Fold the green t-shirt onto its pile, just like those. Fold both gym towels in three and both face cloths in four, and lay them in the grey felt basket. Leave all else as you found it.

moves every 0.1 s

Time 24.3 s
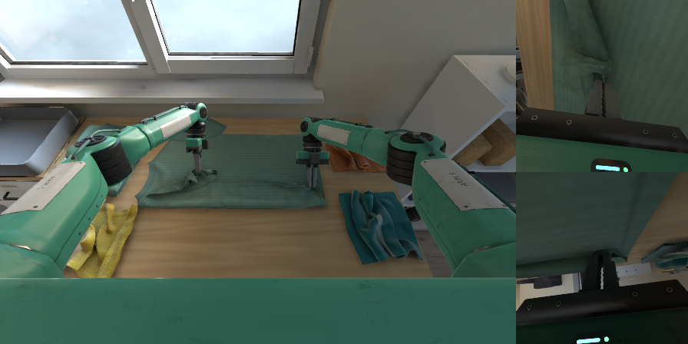C556 R551676351499564423600501499005e586595319 L443674369500579438501562579003e414597320 E500554

hold
R500499499
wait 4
L500498498
hold
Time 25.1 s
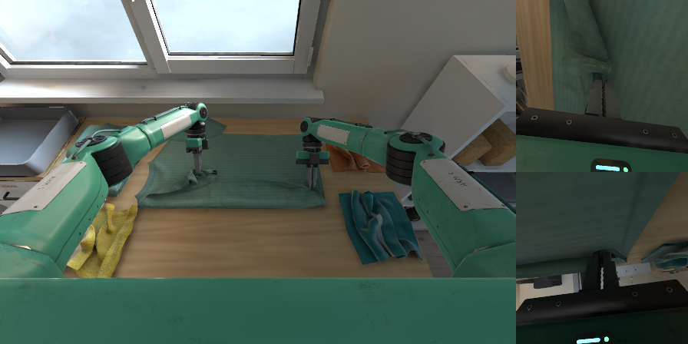C556 R551676352499564423600501499005e586595319 L443674369500579439501561579003e414597320 E500554

hold
hold
R502499495500500500509 L500498498500500500512
R504498492500500500523 L501497499500500500526
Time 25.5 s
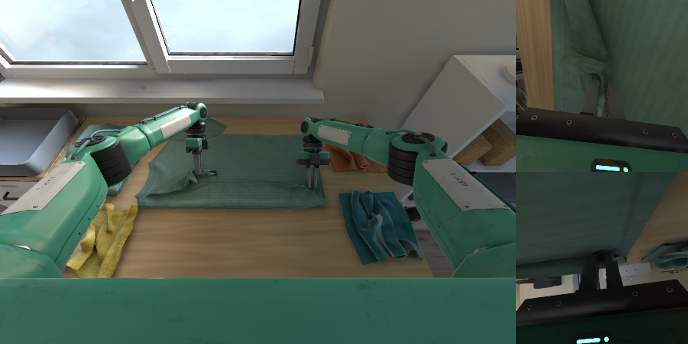C556 R552676350499564423600500499022e587595319 L443674368500579438501562579022e414597320 E500554

R505498493 L501496500
R505499496500500500512 L500496501500500500508
R504499498 L500496503
R504498501 L500496506
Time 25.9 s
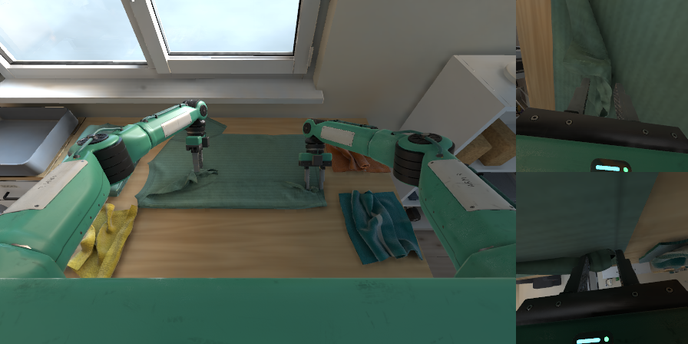C556 R553676349499564423600500499040e590595318 L443673370500579438501562579037e415596321 E500554

R503496506 L500496508
R501494510 L500495508
R500494508501500500500 L501496505501501500500
R500496503502500500500 L500496501501502500500
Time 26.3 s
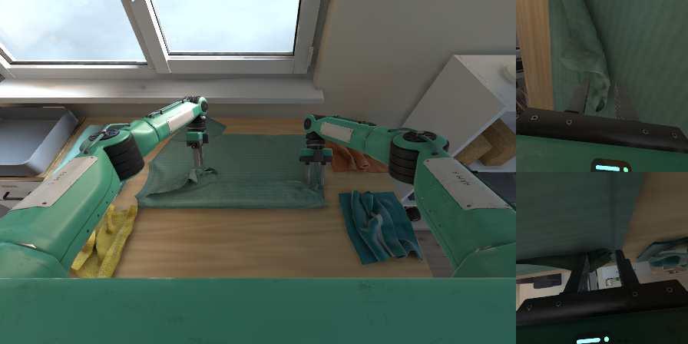C556 R554674353499565424600501499040e587594319 L444672374499579439502561579037e421595323 E500554

R500495501503500500500 L499495500502503499500
R500493503504500500500 L499494501504504498500
R500492505505500499500 L499492502506505497500e488492501
R500491507506500499500e502489503 L499490504507506496503
